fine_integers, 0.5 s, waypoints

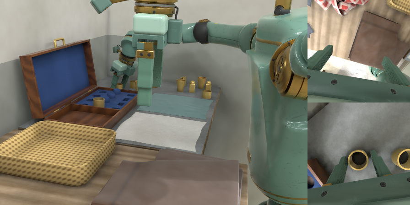R 660 -495 19, 30 -16 -94, -47 -88 1, 52. L 396 386 259, 0 0 -100, 0 -100 0, 110. Base. Camera 317 954 411, 12 -95 -29, -99 -14 5
65984,-49524,1913,29199,-7306,5081,5183,39623,38553,25931,-31415,-13,2,11000,0,0,0

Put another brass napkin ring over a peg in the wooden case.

66019,-49549,1959,29196,-7313,5089,4166,39620,38573,25919,-31415,-13,-4,11000,0,14,1
